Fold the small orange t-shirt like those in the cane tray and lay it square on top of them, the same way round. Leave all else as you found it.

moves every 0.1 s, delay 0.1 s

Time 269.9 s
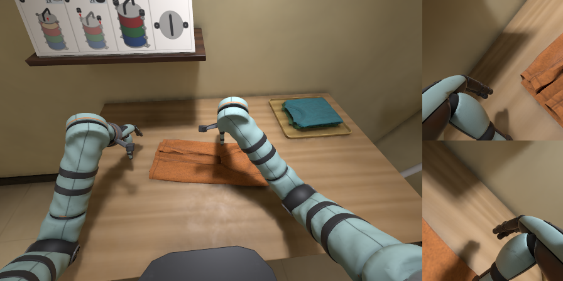C553 R511612346500600500503500600080t513490603i518589604m503589605e560606282 L435614332500600500497500400080t512511603i517413605m503410605e411612253 E495542

R482499498500489500500i500487500m500488500 L502498491500513500500t500486501i500511500m500512500
R480499498500488500500t500511500i500489500m500488500 L503498491500514500500t500487500i500510500m500512500
R480498499500487500500t500511500i500489500m500488500 L503499491500514500500t500488500i500512500m500512500
R481499499500487500500t500506500i500495500m500488500 L503499491500514500500t500487500i500512500m500512500
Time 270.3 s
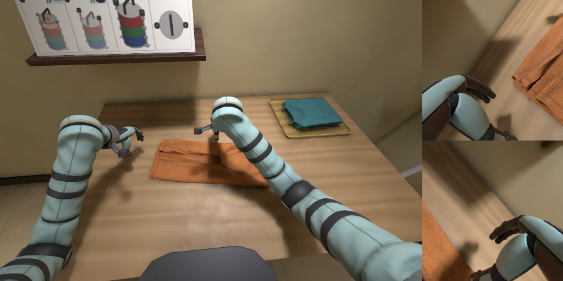C553 R504612346500600500488500599057t513505605i518573605m504576605e560604284 L436613329500600500480500402060t513497605i518425605m503423605e408611251 E495542

R482499498500488501500t500505500i500495500m500495500 L504499491500514500500t500494500i500506500m500511500
R482499498500488501500t500499500i500499500 L503499492500513500500t500496500i500504500m500505500
R482499499500488500500t500504500i500496500m500501500 L503499492500513500500t500497500m500503500
R482498499500488500500t500501500i500499500m500497500 L504499492500514500500t500498500i500503500e497499499
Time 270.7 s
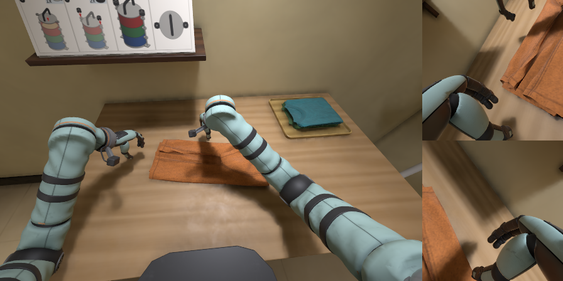C553 R496612346500600500469500595042t513512605i518566605m504567605e558601287 L437614326500600500460500408038t513487605i518436606m503436605e405610249 E495542

R483499498500488501500t500502500i500498500m500498500 L504499492500514500500t500494499i500505499m500503499e498499500
R483499499500488501500t500506499i500495499m500496499 L504499493499514500500t500499500i500501500m500501500e497498501
R483499499500488500500t500501500i501500500m500499500 L504499493499514500500t500499500i500499500e497498502
R484499498500488500500i500501500 L504499493500513500500
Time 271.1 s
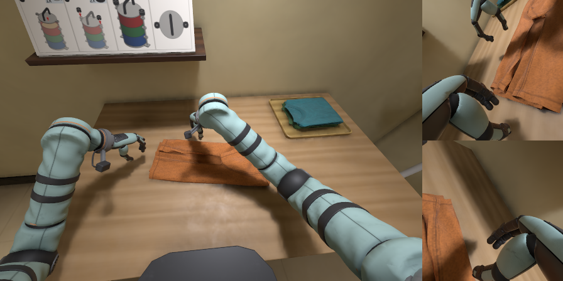C553 R488612346500600500452500588037t513514605i518563605m504565605e556599289 L439614323500600500442500419031t513483604i517440605m504438605e403610248 E495542

R484499498500488501500 L504498494500513499500
R484498498500488501500 L504498494500514499500
R485499499500488500500e497489508 L504499494500514500500
R485500499500488500500e500485511 L504500494500513500500
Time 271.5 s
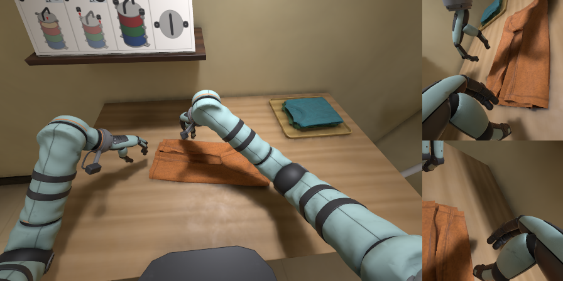C553 R480612345500600500437500578037t513515605i518564605m504565605e553596292 L440614320500600500426500433033t513484604i518438605m504438605e401608248 E495542

R486500499500489501500e498486510 L505500494500512500500
R486500499500489501500 L505500494500513500500
R485501499501488500500e492491505 L505500494500513500500
R485502498500488500500e494488507 L505501495500513500500
